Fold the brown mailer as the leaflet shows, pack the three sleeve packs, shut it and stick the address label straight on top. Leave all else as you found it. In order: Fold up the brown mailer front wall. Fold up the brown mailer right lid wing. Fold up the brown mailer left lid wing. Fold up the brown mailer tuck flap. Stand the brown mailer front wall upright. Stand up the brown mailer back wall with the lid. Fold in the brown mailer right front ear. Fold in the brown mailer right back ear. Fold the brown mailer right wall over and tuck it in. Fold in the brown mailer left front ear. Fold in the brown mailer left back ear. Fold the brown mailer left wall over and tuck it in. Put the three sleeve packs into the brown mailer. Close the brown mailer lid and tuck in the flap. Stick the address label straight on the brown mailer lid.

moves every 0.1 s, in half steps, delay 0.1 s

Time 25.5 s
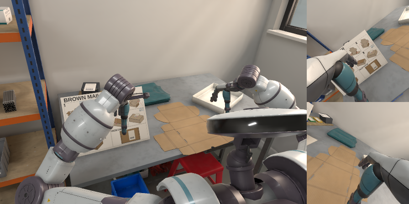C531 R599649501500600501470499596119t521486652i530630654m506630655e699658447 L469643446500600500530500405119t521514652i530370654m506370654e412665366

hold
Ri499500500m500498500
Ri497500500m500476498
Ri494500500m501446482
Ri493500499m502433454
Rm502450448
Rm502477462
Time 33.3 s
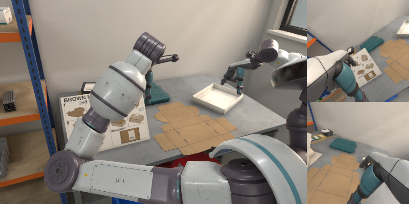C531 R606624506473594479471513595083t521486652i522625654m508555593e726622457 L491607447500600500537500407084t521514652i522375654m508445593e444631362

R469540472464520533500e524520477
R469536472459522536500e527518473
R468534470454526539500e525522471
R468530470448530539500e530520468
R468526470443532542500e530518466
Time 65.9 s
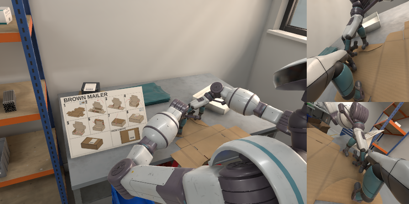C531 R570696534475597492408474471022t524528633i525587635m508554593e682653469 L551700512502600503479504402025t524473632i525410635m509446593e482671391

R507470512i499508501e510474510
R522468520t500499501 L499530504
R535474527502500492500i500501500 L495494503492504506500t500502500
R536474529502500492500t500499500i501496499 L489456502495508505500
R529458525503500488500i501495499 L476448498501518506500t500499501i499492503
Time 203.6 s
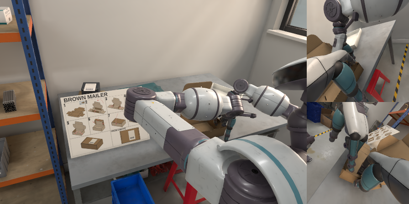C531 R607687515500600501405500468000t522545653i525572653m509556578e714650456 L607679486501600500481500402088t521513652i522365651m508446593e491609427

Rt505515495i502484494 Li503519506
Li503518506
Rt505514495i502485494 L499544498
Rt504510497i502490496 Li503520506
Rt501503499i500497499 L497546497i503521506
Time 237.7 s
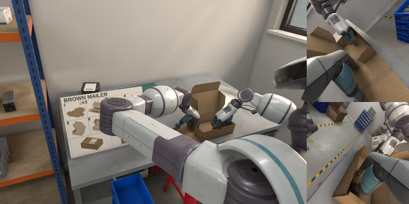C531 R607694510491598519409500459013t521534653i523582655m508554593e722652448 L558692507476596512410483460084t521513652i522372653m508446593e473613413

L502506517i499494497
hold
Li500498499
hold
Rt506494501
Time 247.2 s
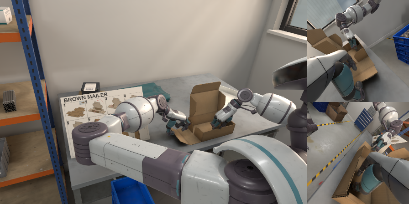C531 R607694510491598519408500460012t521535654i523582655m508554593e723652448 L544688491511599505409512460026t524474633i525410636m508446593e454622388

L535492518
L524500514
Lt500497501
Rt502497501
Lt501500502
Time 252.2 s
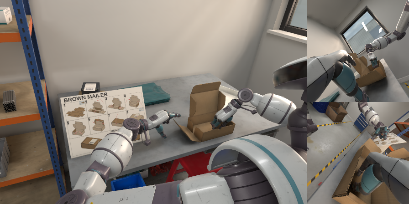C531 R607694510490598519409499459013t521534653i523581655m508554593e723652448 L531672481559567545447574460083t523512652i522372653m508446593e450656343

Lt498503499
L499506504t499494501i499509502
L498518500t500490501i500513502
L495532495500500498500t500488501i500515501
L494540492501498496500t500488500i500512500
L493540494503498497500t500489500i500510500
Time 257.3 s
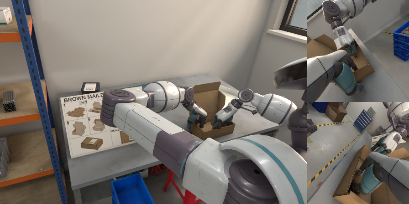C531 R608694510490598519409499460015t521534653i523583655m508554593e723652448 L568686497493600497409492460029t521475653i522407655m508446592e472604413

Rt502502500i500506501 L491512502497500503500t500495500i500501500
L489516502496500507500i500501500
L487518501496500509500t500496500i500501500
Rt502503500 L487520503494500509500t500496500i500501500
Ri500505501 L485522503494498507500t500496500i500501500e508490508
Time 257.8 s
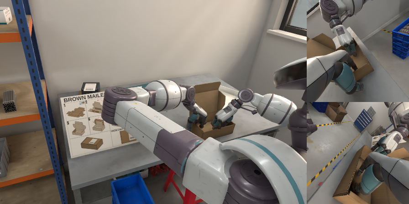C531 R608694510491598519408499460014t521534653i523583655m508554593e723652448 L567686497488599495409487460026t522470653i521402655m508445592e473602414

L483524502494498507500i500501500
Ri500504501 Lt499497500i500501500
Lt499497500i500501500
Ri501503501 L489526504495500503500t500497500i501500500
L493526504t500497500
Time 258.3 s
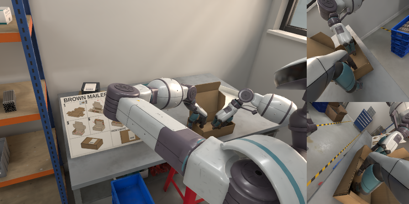C531 R608694510491598519408499460014t521534653i523583655m508554593e723652448 L567686497485599494410484461023t521465653i521398654m508445591e475600415

L494526507i500501500
Ri501503501 L496526507496498501500t500498500i500501500
Ri501502501 L496526507495498503500t500497500m500500503
L498524510
L500524510t500498500
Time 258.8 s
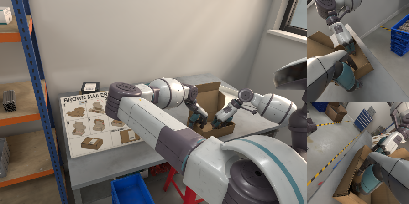C531 R607694510491598520408500460015t521533654i523582655m508554593e723652448 L568687497482598494410481460019t521461653i521398654m509447588e476600417

L502524511t500497500
L502524509496500501500
L504522509t500497500
R498534501499498498500t501504499i500502501 L506522508496500501500t500497500
Rt501505499 L506522508
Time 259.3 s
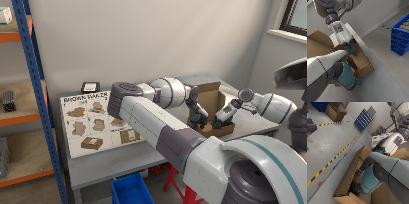C531 R607694510491598520408500460015t521533654i523582655m508554593e723652448 L569687499481598493410480460015t522457653i521398654m509447587e478600418

L503520505496500501500t500497500
Ri500503500
Lt500497498i501507500m500500503
Lm500500501
Lt500497498m500500499
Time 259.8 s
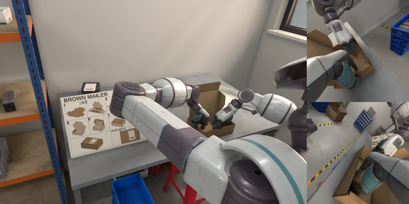C531 R607694510490598519409499459012t521536653i523583655m508554593e723652448 L570688499480598492411479461012t522455653i521400654m509445590e480600420

Lt500496499i500506500
Rt502502500 Lt500495499i500506500m500501499
Lt500494499i500506500m500501499
Rt502501500 Lt501493498i501507499m500501498
Ri501501501 Lt499497501i506509500m499504495
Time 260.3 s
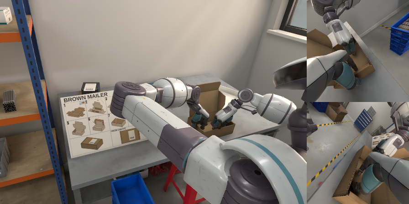C531 R607694510491598519409499459013t521536653i523583654m508554593e723652448 L570689499480598492411478461010t522454652i521402655m508444588e480600420

Lt500493500i506511501m498504495
Lt500489499i505509501
Rt501501500i500501501 Lt500485497i501507500m499502498
Lt500484495
Rt501501500i500501501 Lt499488496m499501499
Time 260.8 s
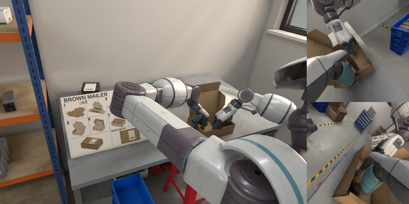C531 R607694510491598519409499459013t522535653i523582655m508554593e723652448 L570689499480598492411479461006t522451654i526404656m507447583e480600420

Rt501501500 Lt497495497i500509499
hold
hold
L497510503t497500499m500501500
Lt497499499m499501499
Lt497497498m499502498
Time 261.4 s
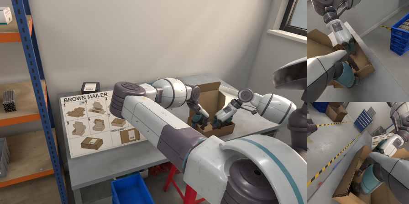C531 R607694510490598519409499459013t521534653i523581655m508554593e723652448 L570689499481598492411479461007t519453653i525405656m505448581e480601420

Lt499493497m498502497
Ri500502501 Lt500491496
L495506503t501488496
L492506500
Ri500503501 L486506497
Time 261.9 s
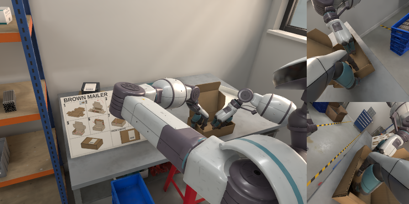C531 R607694510490598519409499459013t521534653i523581655m508554593e723652448 L569689499481598492411479460004t519451652i525405656m504449578e479601419

L482506496t499501501
L481506496t499502502
L477506495i501512499
L475508494t500503501i501512499e486496489
Rt501498501 L475508494t500501500
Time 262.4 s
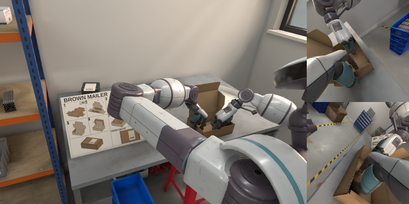C531 R607694510489598519409498459012t521537653i522584656m508554593e723652448 L567688498481598492410479461006t518451653i525401656m504449578e478600418

Rt501497501 L479508495
Ri501496499 Lt500499500
Rt501495501i502494499
Rt501494501i502492498
Ri502490498 L499504504500500500500
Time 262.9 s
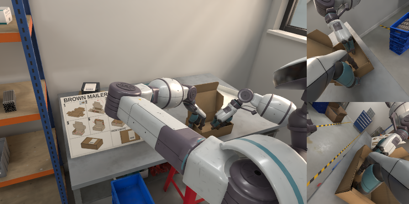C531 R607694510489598519409498459013t521538653i522589656m508554593e723652448 L565688497481598492410479461007t518452653i526400656m504449578e476599416

Rt501493501i502489498
Rt501493501i502488498
Rt501493501i502487498
hold
Rt501494502i503486498 L493506503498500500500
Ri503485498 L488510497496500499500
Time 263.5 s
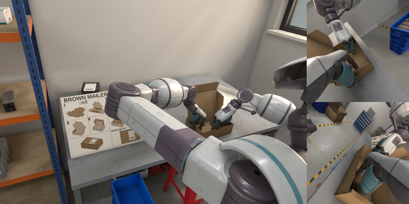C531 R606694510489598519409498459015t521535652i522587655m508554593e722652448 L565688497481598493410480461006t518451653i526401656m503450578e476599416

Rt501494502 L486512497
Ri502486497 L486514497
Rt501492501
Ri503486497
Rt502490502i502491498
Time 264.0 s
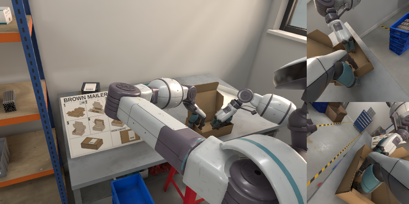C531 R607694510490598519409499459008t521538652i524577654m508554592e723652448 L565688497481598492410480461007t518451653i526400656m504449578e476600416

Rt502490502i501494499
Rt502490502i501495499
Rt502489502i501496499 Lt506476490
Ri501498499 Lt507471487
Rt503488502i501499500 Lt507472486
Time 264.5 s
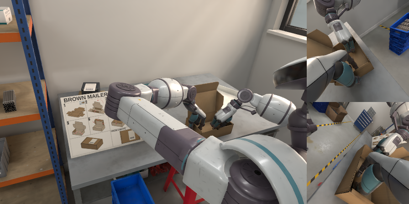C531 R606694510490598519409499459008t521537652i524576654m508554593e722652448 L565688497481598492410479461000t520443650i526400656m504449578e476600416

Lt507473484
Rt503487503i501500501 Lt507473484
Ri500501501
R507534504i500502501 Lt507474485
Rt503487502i500503501
Ri500504501
Rt503486502i499505501
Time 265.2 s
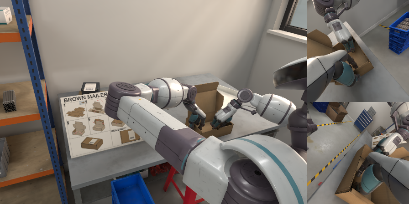C531 R607694510491598520409499459010t521535653i524578654m508554593e722652448 L564688497480598492410478461000t521440649i526398656m504447578e476599416

hold
Ri499506502
Ri499507502
Lt497517503i500501500m500500501
Rt503487502i499508502 Lt498517503i500501500
Ri499509502 Lt499518503i500501500
Rt503488502i499510502 Lt498518503
Lt498507501
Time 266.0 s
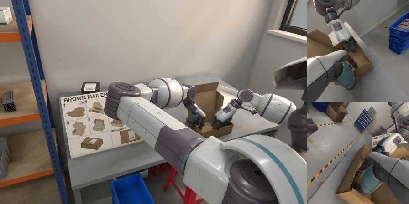C531 R607694510491598520409500459013t521533653i523578654m508554593e722652448 L564687497481598492410479461015t520456652i526396656m504447579e475600416

Ri499511502 Lt499501500m500501500
Rt504489502i499512502 Lt500496500
hold
Rt504490502i499513502
hold
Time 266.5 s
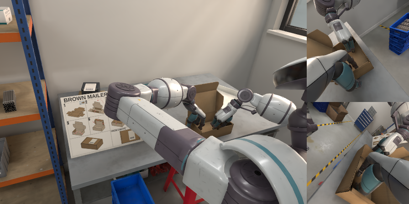C531 R607694510491598520409500459013t521534654i523580654m508554593e722652448 L564687497481598492410479461018t519459653i526396656m504447579e475600416

Ri498513502
Ri498513502
Rt503490501i498514502
L494514499i500504500
L494508501
Ri498515502 L494504501
Ri498516502 L492500500
L490500500
Rt503491501i498517502 L488502499m500500499
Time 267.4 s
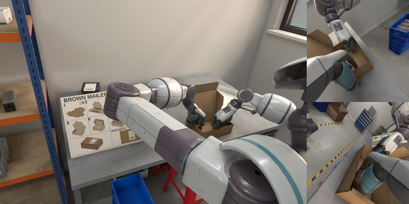C531 R607694510492598520409501459013t521533653i523579654m508554593e722652448 L564687496481598492410479461018t519459653i525394656m504447579e475599416

L486504497
Ri498517502 L482504496
Rt503491501i498518503 L482506496i501510501
hold
Rt503492501
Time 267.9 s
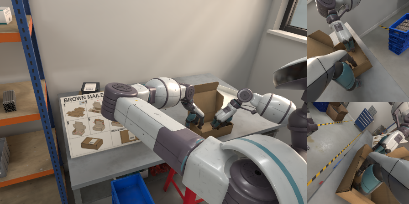C531 R607694510492598520409501459013t521534653i523580654m508554593e722652448 L562686495481598492410480461021t519459653i525388656m504446579e473599414

Ri497519503 Li501514500m500500499
Rt502493501i498519503
hold
Rt501494500i497520502
R501534502t501495500i498520502 L493512503
Ri498521502 L499512504e503496503
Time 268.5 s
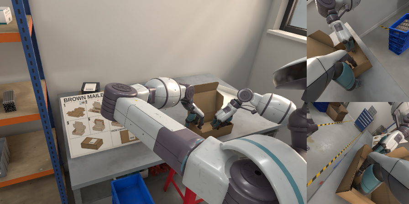C531 R607694510492598520409501459015t522532654i523580655m508554593e722652448 L562686495481598492410480461021t519459653i526389656m504446579e473599413

Rt501496500 L504512507
L510512510i500511501m500499501
Rt500497500i497522502 L510510509i500509501
Rt500498500 Li500504500m500501501
Ri497523502 L501508504i500502500
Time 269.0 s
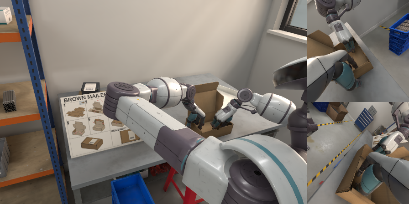C531 R607694510492598520409501459015t522532654i523580654m508554593e722652448 L564686496481598492410480461018t519459653i526397656m504446579e475599415

Rt500498500
Rt500499500i497523502
Ri497524502 Lt504479495i504498499
Lt506472489i504501499
Rt500498500 Lt506472488i504516499
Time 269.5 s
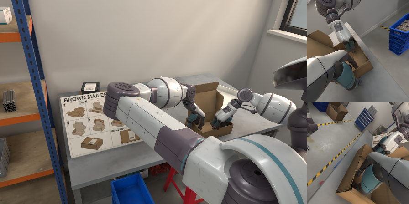C531 R607694510493598520409501460013t522534654i523581655m508554593e723652448 L564687496481598492410479461002t522443649i529394655m504447579e475599415

Lt505476487i503513501
Ri497524502 Lt506476484i504516499
Lt506475483i504516499
hold
Rt499498500i497524502 Lt505477484
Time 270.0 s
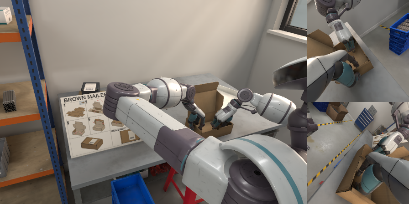C531 R607694510492598520409501460013t522534653i523581655m508554593e723652448 L563687496481598492411480460000t525436646i534398656m504447579e475599415

hold
hold
R493500503
R489494502
R485476501498502501500t500499500i499505500
R493452496496510499500t501501500i502484499
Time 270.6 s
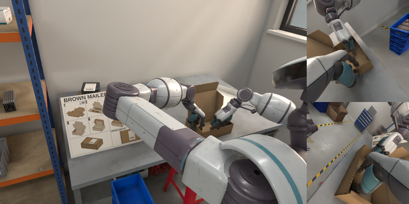C531 R606693510492598519409500459026t521532653i520604657m508554593e722652449 L564687497481598492410480460000t526436645i535398656m504447579e474599415

R500426492494522499500t501502500i503480499
R507420489492530498500i502484498
R513426489490534498500t500501500i501492499
R515436489490534498500
R516450485490534498500
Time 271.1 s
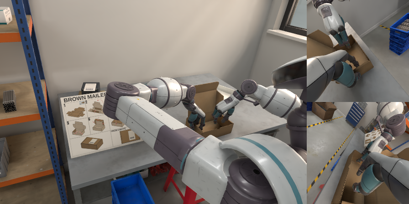C531 R607677508497599515402500478014t522534653i523583655m508554592e725646450 L564687497481598492410480461000t526436645i535398656m504447579e475599415

R518462484492536500500
R521466482492536500500e535468483
R518472484492532500500
R510482490496520501500
hold
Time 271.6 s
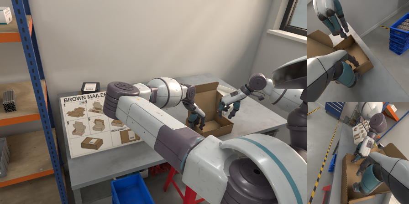C531 R612666503501600508400500509014t522534653i523582655m508554592e732638447 L564687497481598492410480461000t526436645i535398656m504447579e475599415

hold
hold
R500502500
hold
R501500496
R501498494
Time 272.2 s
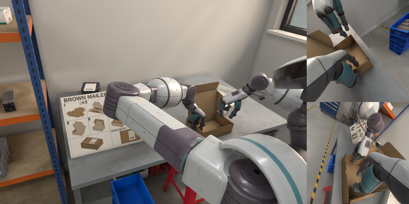C531 R612665503501600507401500512014t522534653i523582655m508554592e733638446 L564687497481598492410480461000t526436645i535398656m504447579e475599415

hold
hold
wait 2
Rt500493501i499509501
Rt499477503i498525502
Rt500466501i498535500
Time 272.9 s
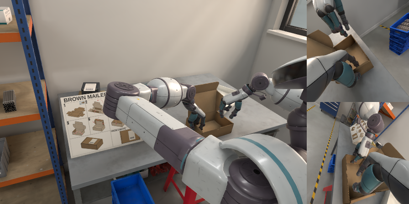C531 R612665502501600507401500512015t521533654i523584655m508554592e734638445 L564687497481598492410480461000t526436645i535398656m504447579e475599415

Rt501464498i500534497
Rt501472496i500523496
Ri500513497
Rt500492498
hold
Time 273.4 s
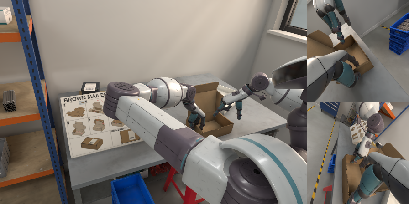C531 R612665502501600507401500512082t522489653i522628653m508554593e734638445 L564687497481598492410480461000t526436645i535398656m504447579e475599415

R496502493499506498500
R483502467495520495500
R468502443491532494500
R462502432492538492500
R460502431492538492500
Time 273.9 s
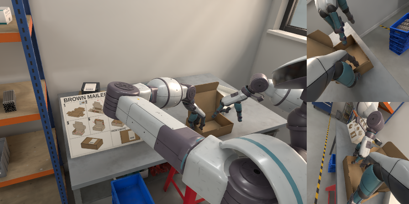C531 R609665496504600503403503524085t522486652i521629653m508554593e733638446 L564687497481598492410480461000t526436645i535398656m504447579e475599415

R458506435491536494500
R451512444491530494500
R443522464
R442530483
R452532493500500500500
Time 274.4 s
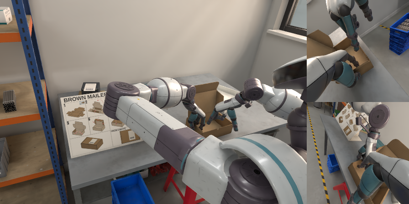C531 R596669480510599494414511549085t522486652i521629653m508554593e720647453 L564687497481598492410480461000t526436645i535398656m504447579e475599415

R466530496
R484526498
R494520499
R500512500
hold
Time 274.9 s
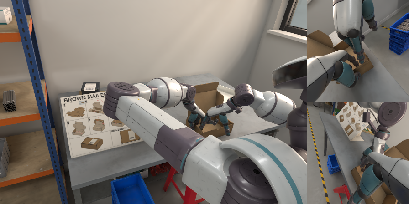C531 R590675479510599494414511549085t522486652i521629653m508554593e716651453 L564687497481598492410480461000t526436645i535398656m504447579e475599415

hold
R500504500
R499508498i501500500
R500516498 L500500500
R502520499 L500498500
